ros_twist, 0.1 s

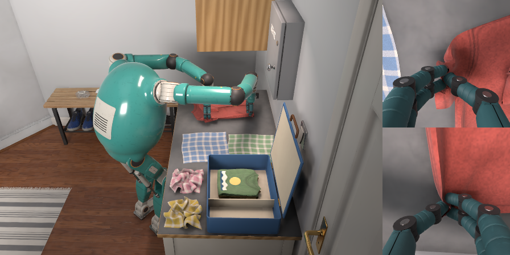R 533 -395 35, -3 -6 -100, 69 72 -6, 0, tips 0 -5 145, 12 6 146, -12 6 147. L 325 -242 50, -5 -3 -100, 74 67 -6, 0, tips 0 5 146, 12 -7 147, -12 -7 147. Base. Camera -849 -1404 1187, 54 60 -59, 72 -69 -4

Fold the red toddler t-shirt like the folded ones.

right_twist: {linear: {x: 0.024, y: 0.012, z: 0.014}, angular: {x: -0.15, y: 0.12, z: 0.00}}
right_gripper: {position: 0.000}
right_thumb: {thumb_x: 0.000, thumb_y: 0.000, thumb_z: 0.000}
right_index: {index_x: 0.000, index_y: 0.000, index_z: 0.000}
right_middle: {middle_x: 0.000, middle_y: 0.000, middle_z: 0.000}
left_twist: {linear: {x: 0.053, y: 0.046, z: 0.073}, angular: {x: -0.23, y: 0.15, z: 0.00}}
left_gripper: {position: 0.000}
left_thumb: {thumb_x: 0.000, thumb_y: 0.000, thumb_z: 0.000}
left_index: {index_x: 0.000, index_y: 0.000, index_z: 0.000}
left_middle: {middle_x: 0.000, middle_y: 0.000, middle_z: 0.000}
cmd_vel: {linear: {x: 0.000, y: 0.000}, angular: {z: 0.00}}
